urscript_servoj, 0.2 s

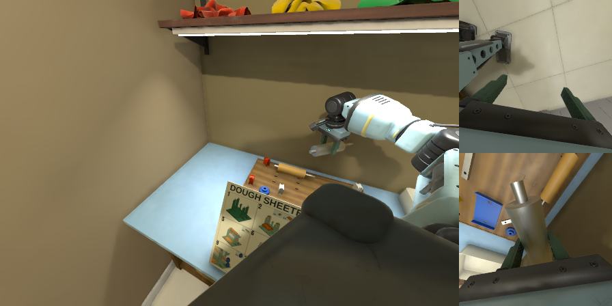R joints 110 90 -96 75 77 -93 -88, 324 -734 1053, -7 -19 -98, 95 -30 -1, 48. L joints -6 16 -26 40 -160 18 -170, 14 323 417, -1 0 -100, 2 100 0, 110. Torso joints 501. Base. Camera 108 -50 1441, 67 -46 -59, -57 -82 0
servoj([1.9203, 1.5711, -1.6727, 1.3125, 1.3517, -1.6267, -1.5375]) # right
rq_move(144) # right
servoj([-0.1013, 0.2727, -0.4567, 0.6931, -2.7979, 0.3206, -2.9681]) # left
rq_move(0) # left
set_torso([0.501])
set_base([0.000, 0.000, 0.0000])

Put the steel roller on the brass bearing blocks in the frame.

servoj([1.9392, 1.5860, -1.6399, 1.3075, 1.3259, -1.6625, -1.6208]) # right
rq_move(168) # right
servoj([-0.0992, 0.2728, -0.4597, 0.6882, -2.7923, 0.3185, -2.9711]) # left
set_base([0.000, 0.000, -0.0002])
